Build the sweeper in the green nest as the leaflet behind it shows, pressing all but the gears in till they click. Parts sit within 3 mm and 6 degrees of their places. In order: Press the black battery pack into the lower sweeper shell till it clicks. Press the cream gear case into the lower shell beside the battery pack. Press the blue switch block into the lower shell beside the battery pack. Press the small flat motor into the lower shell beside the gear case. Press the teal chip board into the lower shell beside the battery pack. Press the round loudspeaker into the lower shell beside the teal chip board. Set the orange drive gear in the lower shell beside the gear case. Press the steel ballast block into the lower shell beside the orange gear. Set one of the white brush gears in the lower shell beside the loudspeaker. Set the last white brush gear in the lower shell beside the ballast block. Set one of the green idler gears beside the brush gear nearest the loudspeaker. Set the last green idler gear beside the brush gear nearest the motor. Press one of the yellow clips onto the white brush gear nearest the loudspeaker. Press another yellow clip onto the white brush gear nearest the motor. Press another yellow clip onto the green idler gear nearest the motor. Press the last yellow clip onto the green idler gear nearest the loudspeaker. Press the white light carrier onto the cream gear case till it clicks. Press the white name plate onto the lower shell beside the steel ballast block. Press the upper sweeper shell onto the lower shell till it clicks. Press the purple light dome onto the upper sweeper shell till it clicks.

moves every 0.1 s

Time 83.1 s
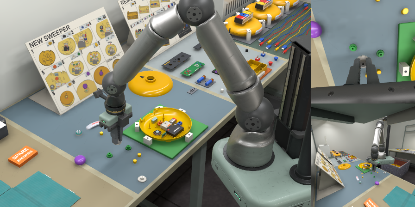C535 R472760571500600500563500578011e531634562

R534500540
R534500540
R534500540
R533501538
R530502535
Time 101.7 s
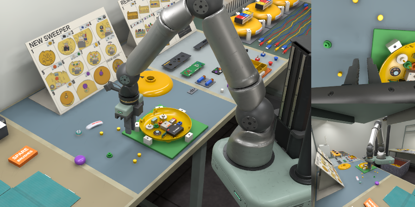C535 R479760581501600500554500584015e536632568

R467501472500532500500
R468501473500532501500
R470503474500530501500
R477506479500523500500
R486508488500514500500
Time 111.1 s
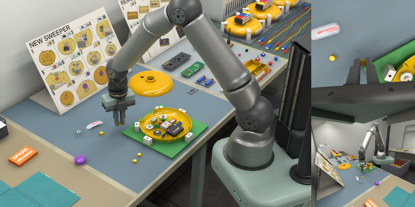C535 R470766603500600500590500544011e523642575

R533475497
R547489497
R550498497
R546502496
R531506497
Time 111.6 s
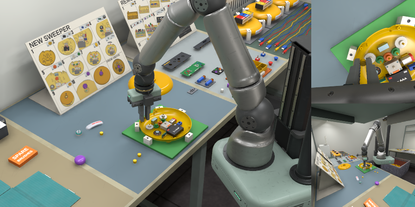C535 R494762602500600500590500544011e539631572

R517508499
R506506500
R502502500
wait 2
R500503500
R500506500
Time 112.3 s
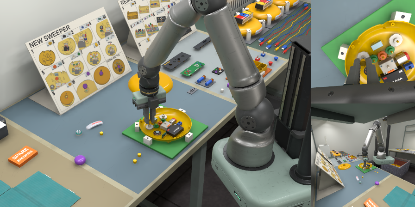C535 R497764602500600500590500544011e540631572

R500508500
R500508500
R500508500
R500507500
R500507500
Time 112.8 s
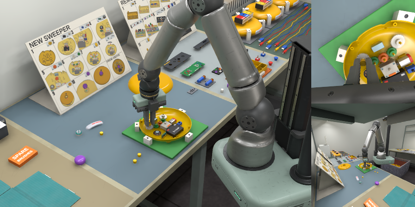C535 R497767602500600500590500544011e538632574

hold
R500504500
R500501500
hold
R500501500
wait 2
R500501500500500500510
R500501500500500500504
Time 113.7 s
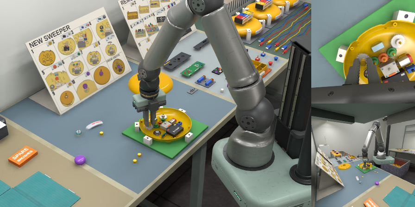C535 R497767602500600500590500544013e538632573

R500496500
R500488500
R497484490
R493483473
R489487458
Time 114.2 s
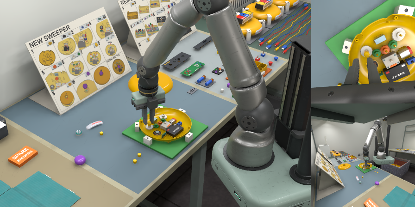C535 R495761596500600500590500544015e542629568

R487494449
R486501448
R487504450e495500485
R490507460
R494510477
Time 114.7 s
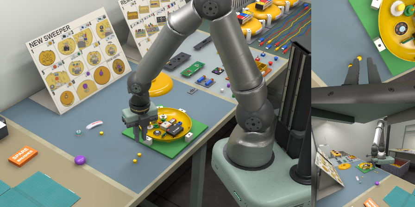C535 R489761570500600500590500544015e540628558

R497509490
R499505497
hold
R500500500
hold
R500503500500500500507
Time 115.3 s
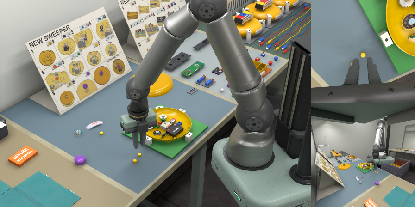C535 R489763567500600500590500544015e538629558

R500508500
R500514500500499500500
R500519500
R500520500
R500517500
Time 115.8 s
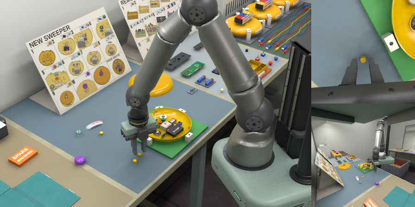C535 R489771567500600500589500545022e531633559

R500511500
hold
hold
hold
R501500500500500500478
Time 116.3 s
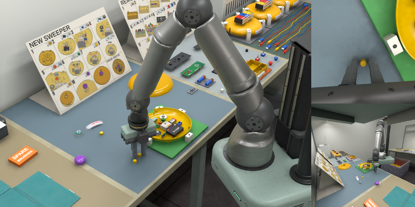C535 R489774567500600500589500545022e529635559

hold
hold
hold
R500496500
R499490500
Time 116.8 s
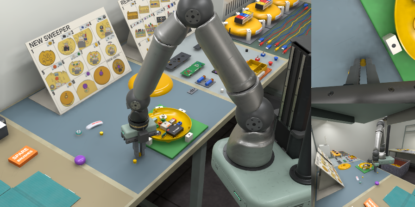C535 R489773567500600500589500545011e529634559

R501480504
R505468511
R511470524
R517483539
R521495549
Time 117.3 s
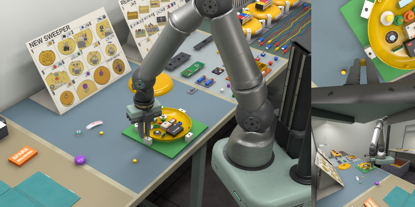C535 R494761581500600500589500545011e542628561

R523499551
R523500551501501500500
R522500551
R521501550
R520502547
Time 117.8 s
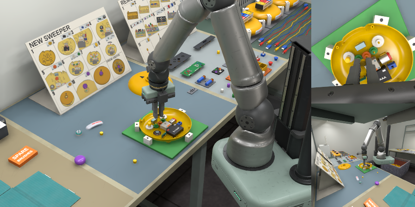C535 R506761609500600500590500544011e546629572

R516504536
R510507522
R505507510
R501504504
hold
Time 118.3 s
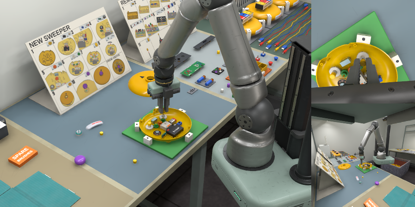C535 R509764618500600500590500544011e545631579

hold
hold
R500503500
R500506500
R500508500
R500508499
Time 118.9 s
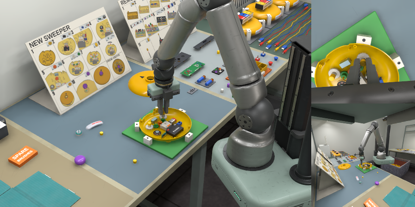C535 R509766618500600501590500544011e544632580

R500507500
R500507500
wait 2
R500504500
R500501500
hold
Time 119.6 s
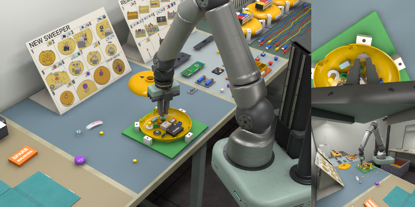C535 R509767618500600500590500544011e543632580

R500500500
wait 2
R500500500500500500510
R500500500500500500504
R500497500
R499490500e509496497
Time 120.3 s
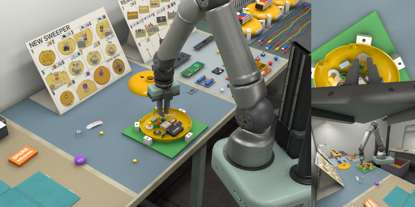C535 R509766617500600500590500544015e543632580

R490484497e507495493
R474483491
R459487485
R451494483
R448499483
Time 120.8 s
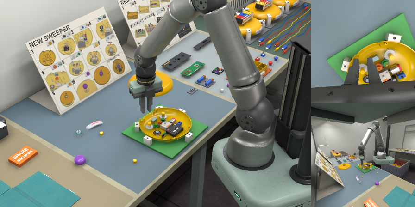C535 R490759611500600501590500544015e540632575

R446501482
R446501481
R446500481
R448501482
R452504484
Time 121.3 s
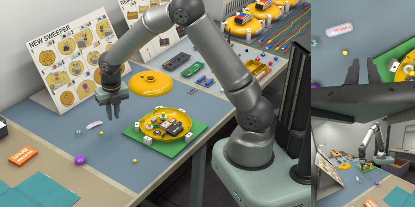C535 R462760600500600501590499544015e524640572

R462507487
R478510492
R491509497
hold
R500501500
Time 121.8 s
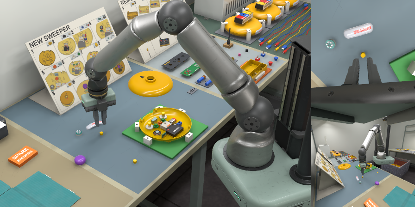C535 R453763597500600501590500544015e517646571

R500500500
hold
R500503500499500500507
R501509500e498504506
R500515500e495506506
R500519500e492509504
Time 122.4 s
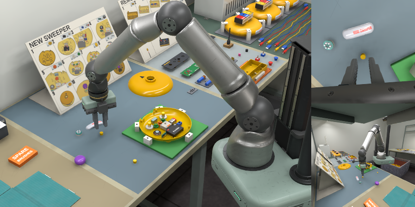C535 R453767597500600500590500544022e515647572

R500520499e492509503
R501517500
R500511500
hold
hold
